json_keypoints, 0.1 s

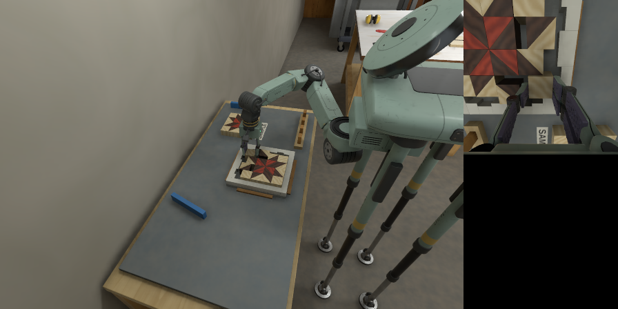R 587 9 923, 0 0 -100, 100 -1 0, 41. Base. Camera 370 783 1647, 27 -68 -68, -95 -31 -7
{"arm": {"points": [587.0, 9.0, 1043.5, 556.6, 9.3, 923.4, 617.5, 8.9, 923.5]}, "base": [0.0, 0.0, 0.000]}

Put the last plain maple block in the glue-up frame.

{"arm": {"points": [586.7, 8.5, 1038.2, 560.6, 9.3, 918.2, 613.4, 8.8, 918.3]}}
